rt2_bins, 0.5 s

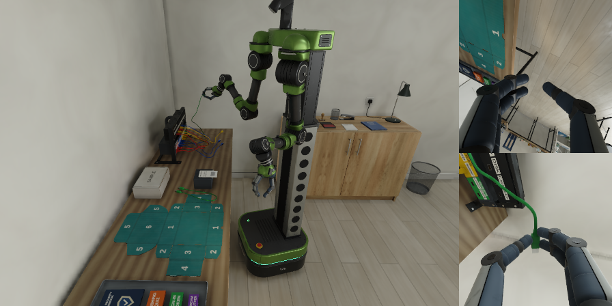R 378 -682 1174, 78 -54 -32, 32 -10 94, 7, tips 0 -13 145, 12 11 147, -12 12 147. L 281 427 961, 33 34 -88, -94 6 -33, 22, tips 0 20 146, 12 -19 147, -12 -19 147. Base. Camera 662 1357 1706, -21 -86 -46, -97 24 -1

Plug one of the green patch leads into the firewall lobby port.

0 140 132 113 102 172 216 255 128 128 128 128 128 128 128 128 128 128 128 128 128 128 128 211 128 128 128 128 128 128 128 128 128 128 128 128
